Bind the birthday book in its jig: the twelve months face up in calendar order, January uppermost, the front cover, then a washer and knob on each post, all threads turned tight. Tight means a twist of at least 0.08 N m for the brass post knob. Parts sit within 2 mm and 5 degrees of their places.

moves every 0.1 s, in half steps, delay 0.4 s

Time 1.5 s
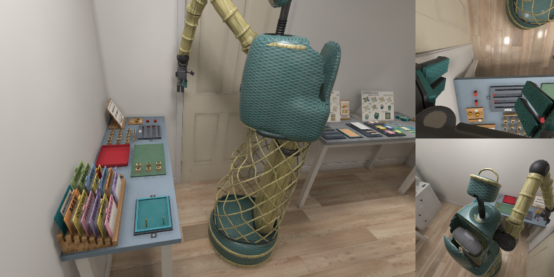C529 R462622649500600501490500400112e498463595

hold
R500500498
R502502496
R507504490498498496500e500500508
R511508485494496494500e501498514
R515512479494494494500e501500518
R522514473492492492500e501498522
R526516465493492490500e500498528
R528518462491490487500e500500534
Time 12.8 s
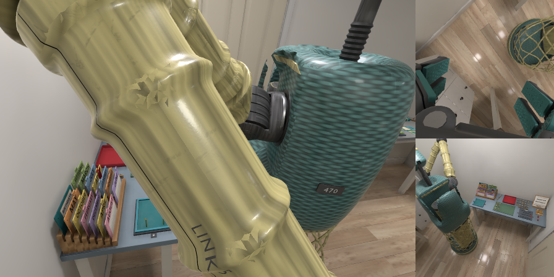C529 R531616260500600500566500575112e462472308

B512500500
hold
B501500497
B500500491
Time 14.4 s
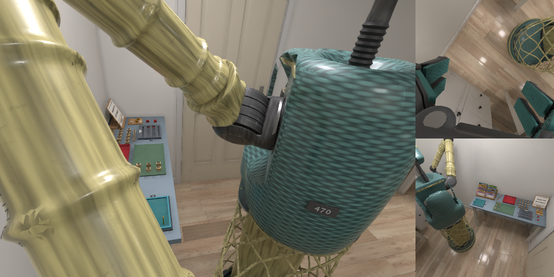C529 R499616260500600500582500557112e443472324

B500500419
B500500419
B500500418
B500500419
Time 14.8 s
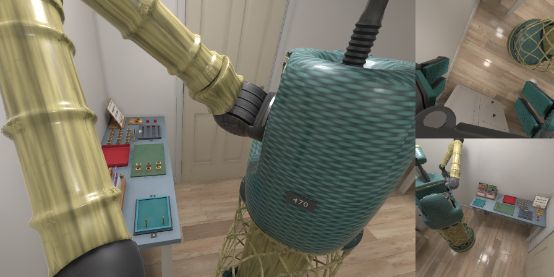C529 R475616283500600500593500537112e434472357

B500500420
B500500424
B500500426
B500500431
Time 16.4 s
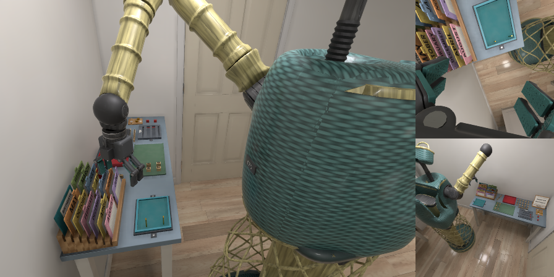C529 R440616386500600500593500462112e462472468

hold
E499500
E486504
E459512
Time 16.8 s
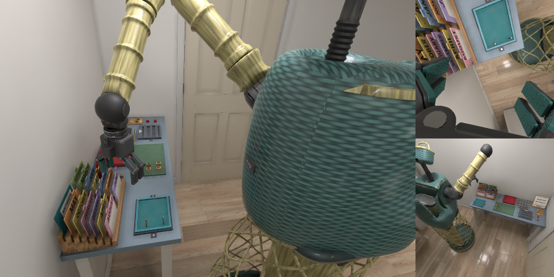C529 R440616388500600500592500461112e463472469

E426523
E399530
E389533
E398530
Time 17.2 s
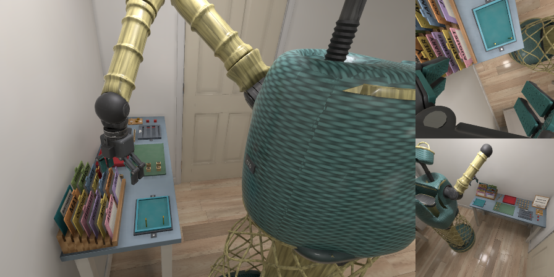C529 R440616388500600500592500461112e463472469

E427522
hold
hold
hold
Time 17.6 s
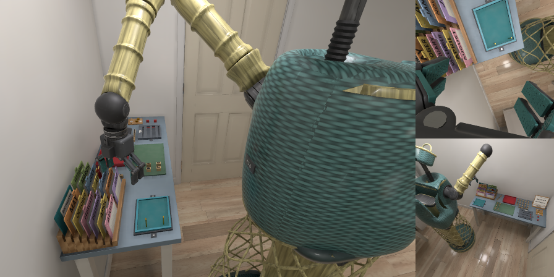C529 R440616388500600500592500461112e463472469

hold
hold
hold
hold
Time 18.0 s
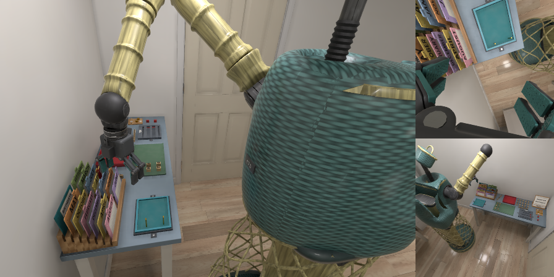C529 R440616388500600500592500461112e463472469

R498506492508496498460
R494514485518492497460
R484524471532488495460
R481532462544482494460e451516348
R479538454552478494460e435552350
R476542453556476493460e424592370
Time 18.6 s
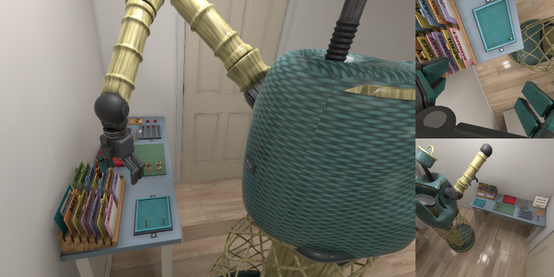C529 R440616387501600502593500462111e462472466

R475542455556476491467e433602371
R475540455554476491500e458586350
R478538452554476493500e482574331
R480540450557476495500e497580324
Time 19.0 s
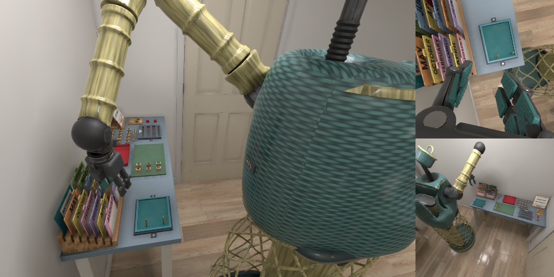C529 R436623380503595533597506475042e451477439

R475544455554476493500e506590334
R471546464552478494500e511594356
R468550476546480495500e511598385
R468554482538480496500e504604418
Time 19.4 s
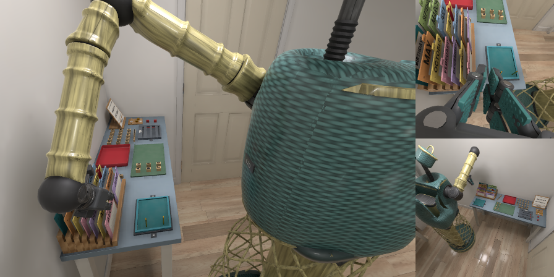C529 R430631370500574568600504495008e441496407

R467558493532484495500e499600446
R466564503526486497500e500598456
R463568510522488498500e504592462
R464564514518490499500e503586472
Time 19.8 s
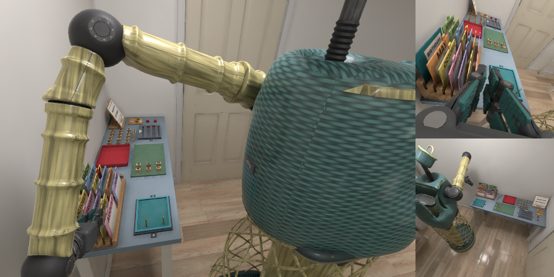C529 R424641362491543590599497511008e443517377

R472554512514492498500
R480540512508494500500
R489526511
R494514508
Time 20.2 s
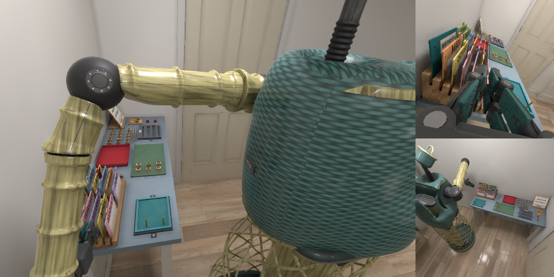C529 R417655361483524596598490520007e443538367

R497506503500500500500
hold
hold
R500500506
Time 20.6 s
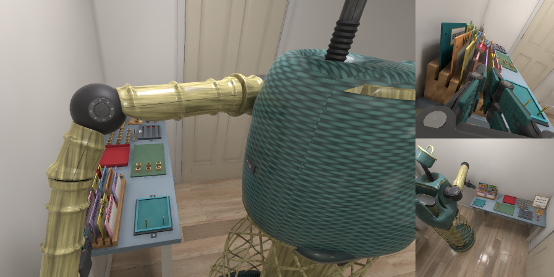C529 R413664364480517596597488522008e443549364

R500502515
R500502521
R499504525e492498515
R497504528e489500520
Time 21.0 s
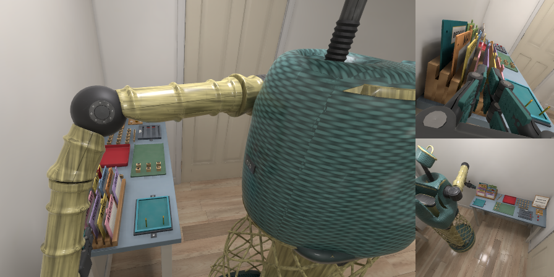C529 R412665364480517597597488522008e443550364

R495504528
R496504524
R497504519
R497502513
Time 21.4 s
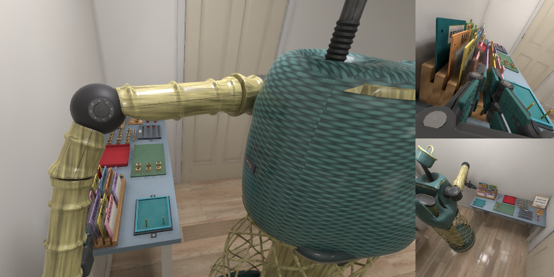C529 R412666368480517596597488522008e442549366

R498500509
R499500504
hold
R500500500500500500492
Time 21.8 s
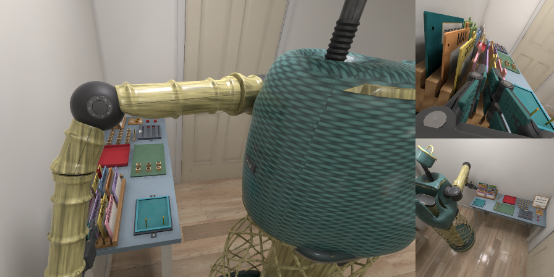C529 R411667373480517596597488522007e441549369

hold
hold
hold
hold
